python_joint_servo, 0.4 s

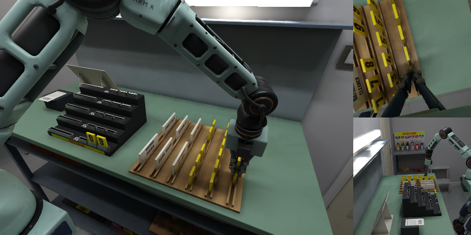R joints 33 42 -24 91 32 47 -72, 427 -420 65, 17 -1 -99, -1 -100 1, 7. Torso joints 373. Base. Camera -7 -391 505, 78 32 -53, 39 -92 1
arm.servo_j([0.581, 0.733, -0.419, 1.590, 0.560, 0.822, -1.258])
arm.gripper.move(0.007)
torso.move(0.373)
base.move(0.000, 0.000, 0.000)

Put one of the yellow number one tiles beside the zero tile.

arm.servo_j([0.493, 0.705, -0.540, 1.594, 0.614, 0.892, -1.285])
arm.gripper.move(0.000)
